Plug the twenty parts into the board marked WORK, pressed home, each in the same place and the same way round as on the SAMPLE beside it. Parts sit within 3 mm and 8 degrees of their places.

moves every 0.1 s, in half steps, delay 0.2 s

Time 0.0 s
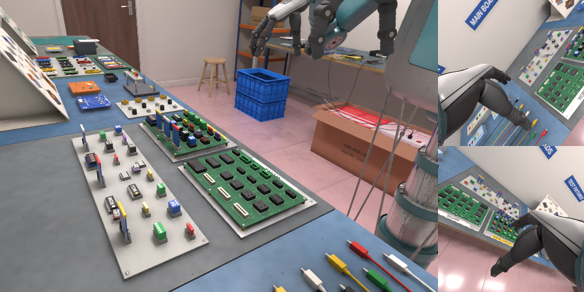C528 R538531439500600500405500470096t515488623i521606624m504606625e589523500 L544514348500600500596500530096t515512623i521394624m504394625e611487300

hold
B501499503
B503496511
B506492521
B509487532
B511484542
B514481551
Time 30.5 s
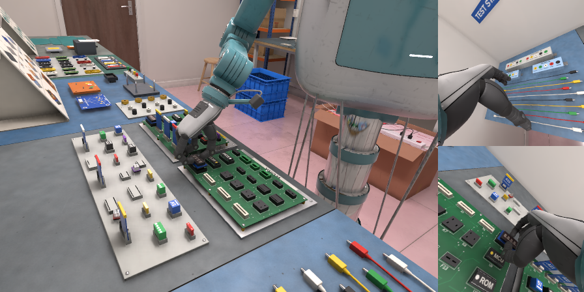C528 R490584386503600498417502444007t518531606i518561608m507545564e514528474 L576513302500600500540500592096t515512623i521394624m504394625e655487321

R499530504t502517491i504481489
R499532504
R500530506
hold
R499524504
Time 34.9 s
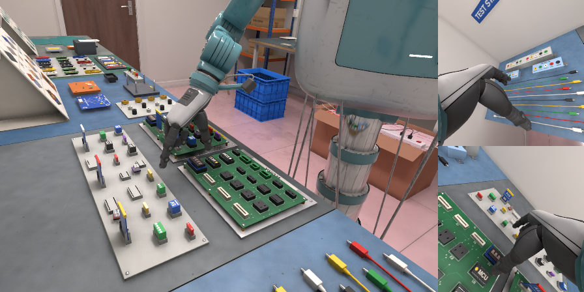C528 R486576380503600499426501432072t515488623i515605624m507544574e504525471 L575514302500600500540500592096t515512623i521394624m504394625e655487321

R479486472500478500500t500511500i500488500
R472482463499472502500t500509500i500489500
R467482456499468502500t500512500i500488500
R464480453499466502500t500512500i500488500
R464482453496466502500t500510500i500488500
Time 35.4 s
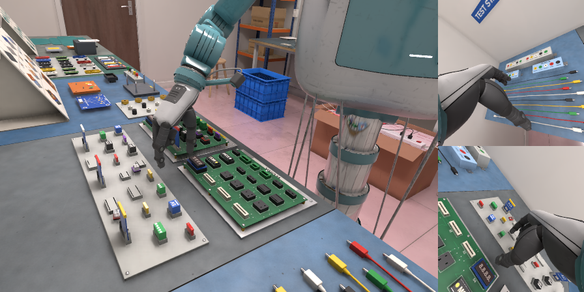C528 R480572372502600499441500419041t515508625i515583625m507544574e496522467 L575514302500600500540500592096t515512623i521394624m504394625e655487321

R465484455496466502500t500509500i500488500
R465486455497466500500t500509500i500495500
R464490453499466502500t500510500i500494500
R465496452497466503500t500503499i500495499
R467502453496466502500t501512496i502483495m500500498
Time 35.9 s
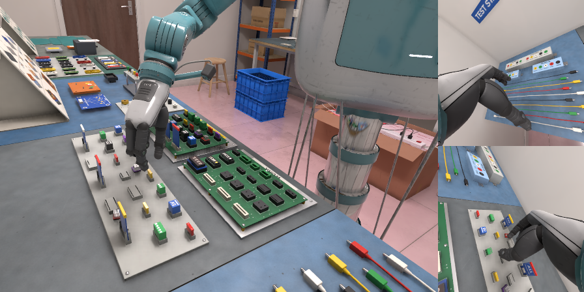C528 R470568360501600497469498405018t515523625i515567626m507544574e483514457 L575514302500600500540500592096t515512623i521394624m504394625e655487321

R465506455496466502500t500503500i500499500m499500500
R468512460499470502500t500509498i501493498m500500499
R476520466499474502500t499496502i499508503m500500501
R484524476499480502500t500501500i500499500
R489524482499486502500t500497501i499506501
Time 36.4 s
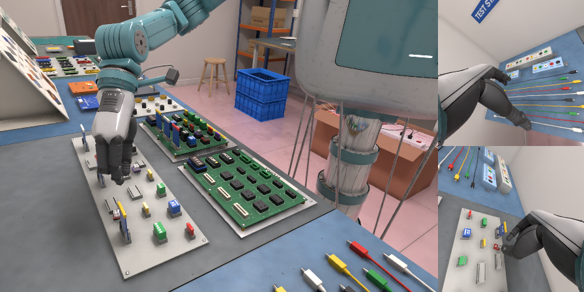C528 R461570348501600496498496400003t515533623i516558624m506544573e479511443 L575514302500600500540500592096t515512623i521394624m504394625e655487321

R495516490
R497506497499498502500i499504501
hold
hold
R500512500
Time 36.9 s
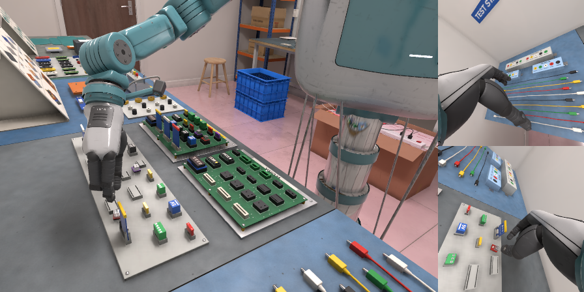C528 R459574345500600495507495400009t515530624i515564625m507544574e480512436 L575514302500600500540500592096t515512623i521394624m504394625e655487321

R500526500500498500500
R500538500
R500540500500498500500
R502538501498498499500
R500530500498498499500
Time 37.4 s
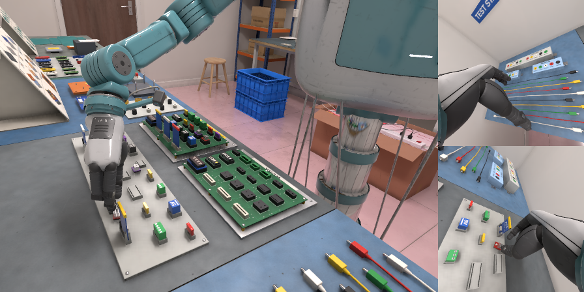C528 R459580345500600495508495400009t515530624i515564626m507544574e481514435 L575514302500600500540500592096t515512623i521394624m504394625e655487321

R500518500500498500500
R500506500
hold
hold
Rt499499501
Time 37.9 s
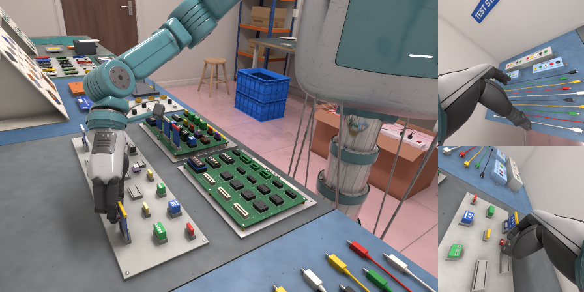C528 R459585345501600494510494401009t515531624i515564626m507544574e484516432 L575514302500600500540500592096t515512623i521394624m504394625e655487321

Rt500501501i501496500
Rt500504501i501494500
Rt500505500i501494500
Rt500506500i501494500
R500500500t500506500i501494500
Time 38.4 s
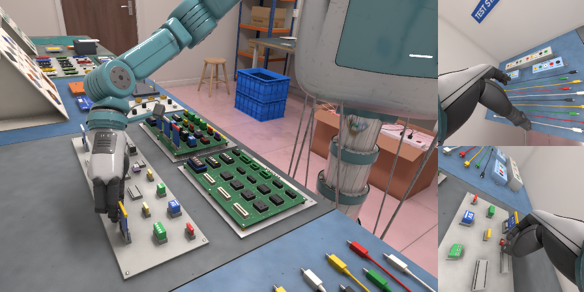C528 R459585345501600494510494401005t515533625i516560626m507544574e484516432 L575514302500600500540500592096t515512623i521394624m504394625e655487321

Rt500502499i500497499
Rt500505498i500494498m500500499
Rm500500497
R500500500t500506498
R500496500m500500497
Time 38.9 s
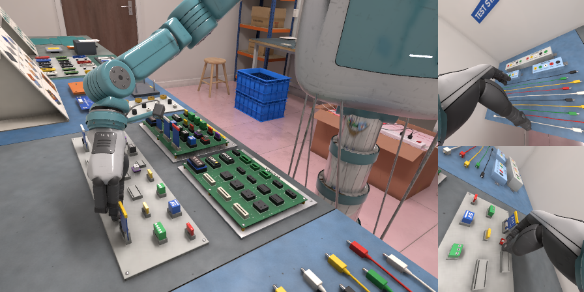C528 R459585345501600494510494401000t515536625i516557626m507544574e484516432 L575514302500600500540500592096t515512623i521394624m504394625e655487321

R500492500m500500497
R500488500i501494498m500500497
R500486500
R500490500
hold
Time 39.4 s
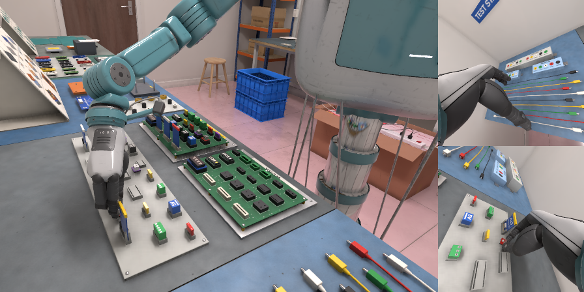C528 R459583345501600494510494401000t515536624i516557626m507544569e483516432 L575514302500600500540500592096t515512623i521394624m504394625e655487321

hold
R500486500
R500474500
R500464500
R500460500
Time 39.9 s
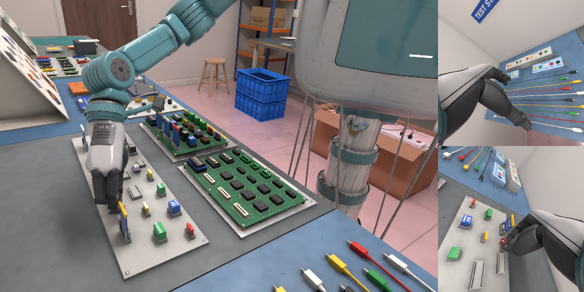C528 R459580345501600494510494401000t515536624i516557626m507544568e482515433 L575514302500600500540500592096t515512623i521394624m504394625e655487321

R508460499500492500500
R523464498500484500500
R537470497501476498500
R548480496501470498500
R555490497501464498500
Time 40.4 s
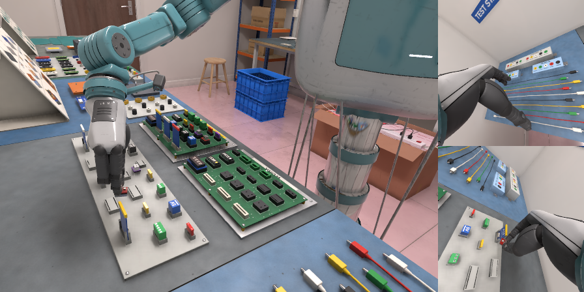C528 R462571345501600494517494402000t515536624i516557626m507544568e479512436 L575514302500600500540500592096t515512623i521394624m504394625e655487321

R558498497501462498500
R556506496500462500500
R559514495500462500500
R559522495503462500500
R559528495503462500500
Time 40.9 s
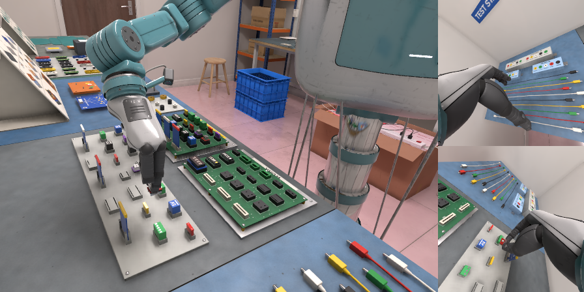C528 R477570344503600496549495413000t515536624i516557626m507544568e480512433 L575514302500600500540500592096t515512623i521394624m504394625e655487321

R556534496501462498500
R556538496501464498500
R556540496500464500500
R552540497502466501500
R541536498503474500500
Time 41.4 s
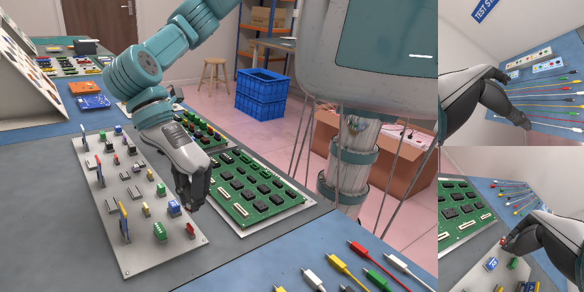C528 R493578343504600499576496435000t515536624i516557626m507544568e485516425 L575514302500600500540500592096t515512623i521394624m504394625e655487321

R528530498501482498500
R517522499500490500500
R506512500
R500506500t502506499i501495499
R500502500500500500500
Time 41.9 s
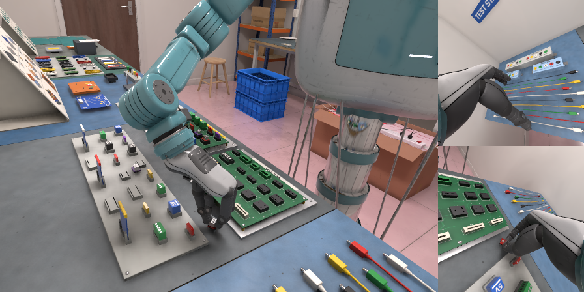C528 R501586342504600500586496450000t515536624i516557626m507544568e491518417 L575514302500600500540500592096t515512623i521394624m504394625e655487321

hold
hold
Rt500504499i500496499
Rt500501500i500499500
Rt500499500i500501500
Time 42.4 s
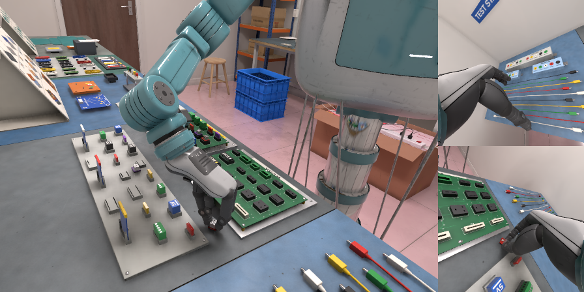C528 R501587342504600500586496450000t516536625i516557626m507544568e491519417 L575514302500600500540500592096t515512623i521394624m504394625e655487321

Rt500498500
Rt500498500i500502500
Rt500497500i500503500
Rt500495500i499506500m500500501
Ri499505499m500500502
Rt499498499i499503499
Rm500500502
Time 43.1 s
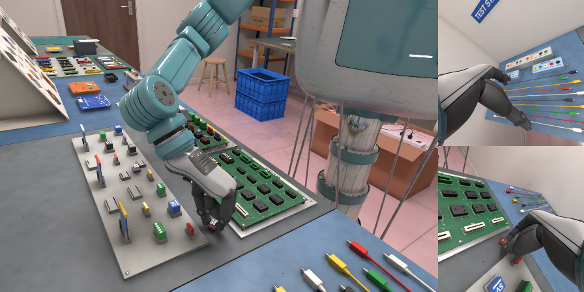C528 R501587342504600500586497450005t516532625i516561626m507544568e491519417 L575514302500600500540500592096t515512623i521394624m504394625e655487321

R500496500m500500502
R500480500500506500500m500500502
R499464502500516500500m500500502
R499460502500526500500e476492537
R499466502500532500500i500499500m499500502
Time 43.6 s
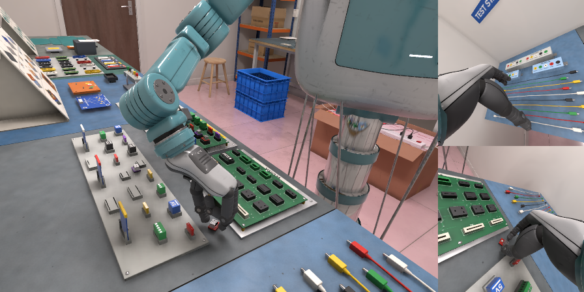C528 R501585342504600500586496448009t515530624i515564625m507544572e490518418 L575514301500600500540500592096t515512623i521394624m504394625e655487321

R500472500500534500500
R500478500500536500500
R500484500500538500500
R500490500502538501500
R502494501500538500500
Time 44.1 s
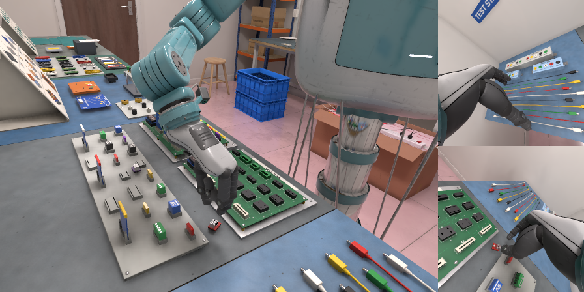C528 R501576342504600499567497426008t515530624i515563625m506544574e485517428 L575514302500600500540500592096t515512623i521394624m504394625e655487321

R500498500500538500500
R500502500500538500500
R500504500500538500500
R502506501500538500500
R502506501500540500500
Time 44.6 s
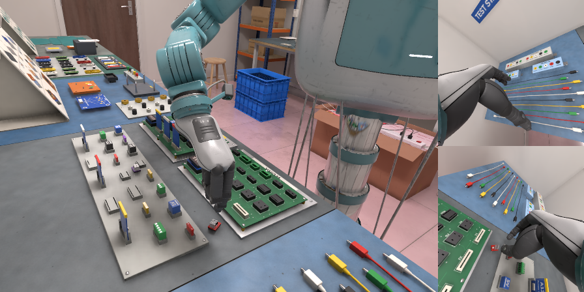C528 R501575342503600498538498407008t515530624i515563625m506544574e486519435 L575514302500600500540500592096t515512623i521394624m504394625e655487321

R502508501502540501500
R500510500502538501500
R500510500502538501500
R500510500500538500500
R500510500500538500500
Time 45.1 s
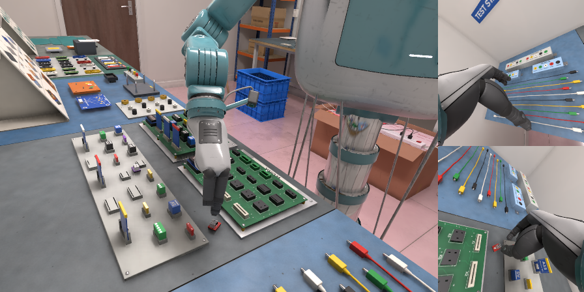C528 R501577343502600498503498400008t515530624i515563625m506544574e492524439 L575514302500600500540500592096t515512623i521394624m504394625e655487321

R502510501502538501500
R500508500502538501500
R500508500500538503500
R500508500500538503500
R502508501502536501500
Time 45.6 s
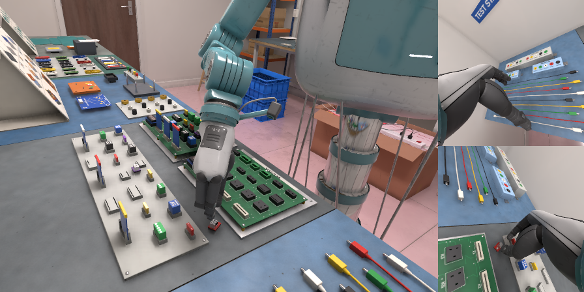C528 R501579343501600498468499405008t515530624i515563625m506544574e502531439 L575514302500600500540500592096t515512623i521394624m504394625e655487321

R502506501502536501500
R500504500500534500500
R501504498500528500500
R500502500502522501500
R500500500500520503500
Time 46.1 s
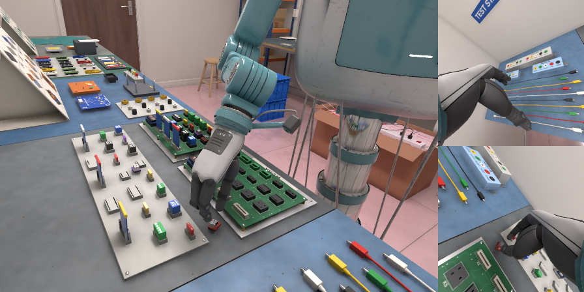C528 R501581343500600498438499422008t515530624i515563625m506544574e514536436 L575514302500600500540500592096t515512623i521394624m504394625e655487321

R500498500499522502500
R502498501500530500500e518504482
R503496500502536501500e508500475
R501494498502538501500e503498471
R501492498500538503500e498494469
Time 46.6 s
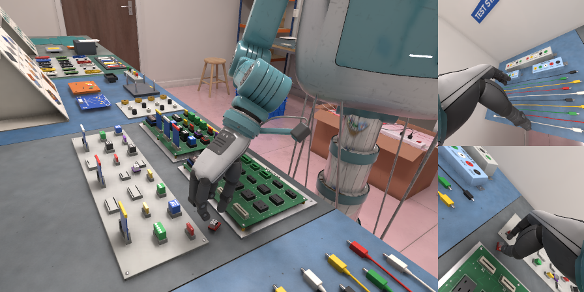C528 R501581343499600499422498438008t515530624i515563625m506544574e520538432 L575514302500600500540500592096t515512623i521394624m504394625e655487321

R500494500500538503500e490490468
R499494502500538500500e487488466
R499494502500538500500e493490465
R500494500502538501500
R501496498500538503500
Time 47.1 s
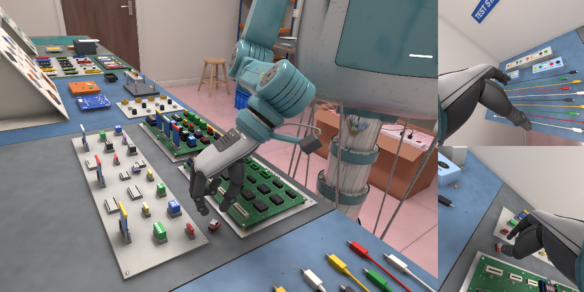C528 R501579343497600499405497469008t515530624i515563625m506544574e519536424 L575513302500600500540500592096t515512623i521394624m504394625e655487321

R501498498500538503500
R500498500500538500500
R500502500500538500500
R500506500500538503500
R502508501500540503500
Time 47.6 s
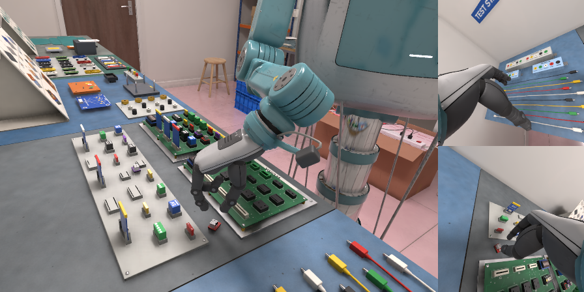C528 R501578343496600500400496505008t515530624i515563625m506544574e524535415 L575514302500600500540500592096t515512623i521394624m504394625e655487321

R500510500500538500500
R500516500500536500500e503482463
R500520500502532501500e492482467
R500522500500526503500e492484472
R500524500500514500500e493488484
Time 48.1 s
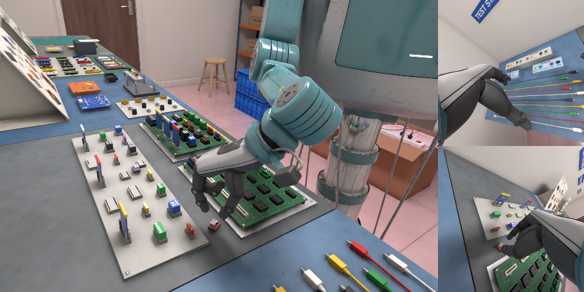C528 R501581343496600502408495539008t515530624i515563625m506544574e529531405 L575513302500600500540500592096t515512623i521394624m504394625e655487321

R500522500e494494492
R499514502500500500500e497498497
Re499500502
hold
hold
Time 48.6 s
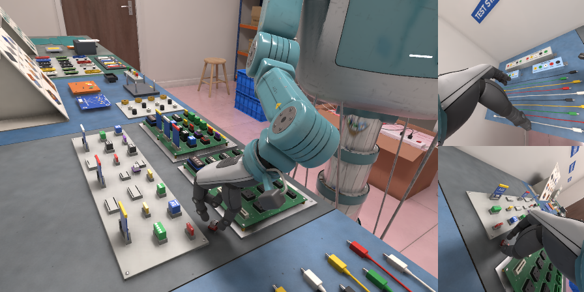C528 R501586343495600503414494550008t515530624i515563625m506544574e528529401 L575514302500600500540500592096t515512623i521394624m504394625e655487321

R503500500501504498500
R504500498501508498500
Re495496493
hold
hold
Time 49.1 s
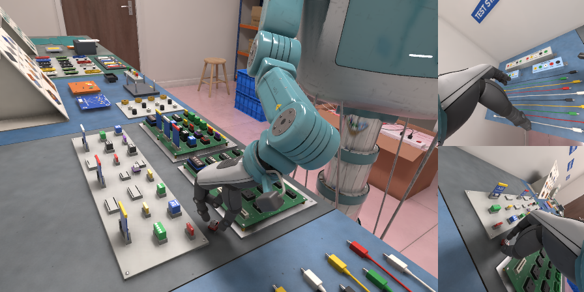C528 R502586343496600503415495553008t515530624i515563625m506544574e528528400 L575514302500600500540500592096t515512623i521394624m504394625e655487321

R500500500
Rt500502500i500497500
Rt500504500i501495500
hold
Rt500504500i501495500
Rt500503500i500495500
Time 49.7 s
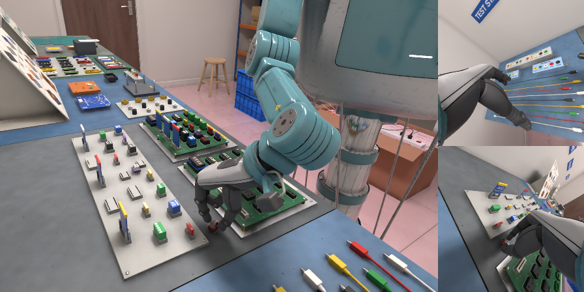C528 R502586343496600503415494553004t515533624i516560626m506544574e527528400 L575514302500600500540500592096t515512623i521394624m504394625e655487321

Rt500503500i500495500
Rt500501500i500498499
Rt500505498i501494497m501500498
R500500500t501509497i502491496m501500497
R500496500
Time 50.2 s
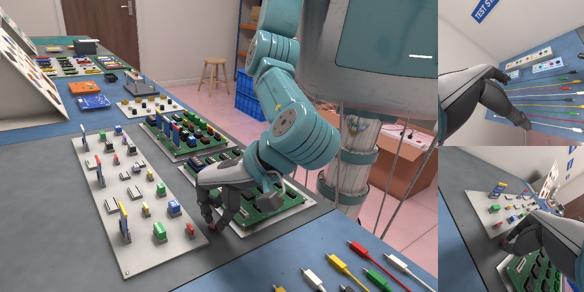C528 R502586343496600503415494553001t515534625i516557626m506544574e527528400 L575514302500600500540500592096t515512623i521394624m504394625e655487321

R500492500m500500497
R499488502m500500497
R499486502m500500497
Rm500500497
hold
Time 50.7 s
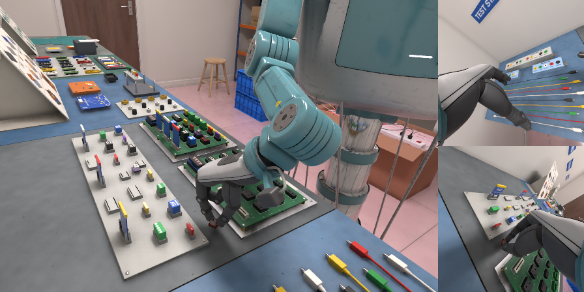C528 R502584343496600503415495553000t515535624i517556625m507544569e527528400 L575514302500600500540500592096t515512623i521394624m504394625e655487321

Rm500500497
hold
R501498498
R506490502498494499500m500500497
R513482506497486500500
R522478514497476500500
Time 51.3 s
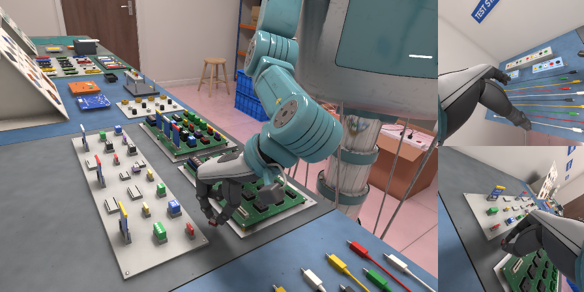C528 R502583343496600503415495553000t515535624i517556625m507544565e527528400 L575514302500600500540500592096t515512623i521394624m504394625e655487321

R530476518497470500500
R533476520497466500500
R534476519497464500500
R536482520498464499500
R536488520500464500500
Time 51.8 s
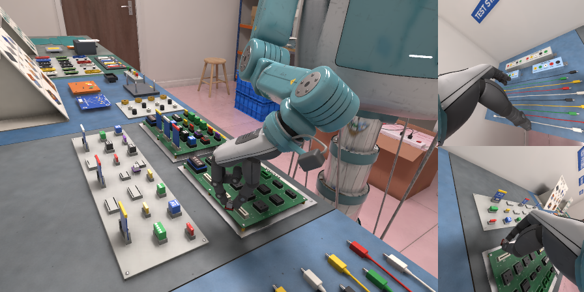C528 R509577347495600499405496530000t515535624i517556625m507544563e525534411 L575514302500600500540500592096t515512623i521394624m504394625e655487321

R534494519497462500500e479508543
R534500519497462500500
R533504520497464500500
R536508520497464500500
R536510520498464499500
